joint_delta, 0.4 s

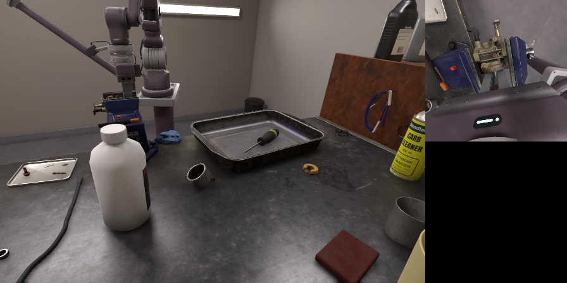R joints -2 9 -4 141 1 30 -114, 332 -53 996, 0 0 -100, -94 -35 0, 11. Camera 1059 171 1256, -89 6 -46, 5 100 3

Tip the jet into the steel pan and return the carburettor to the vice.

R500493500497499510500489
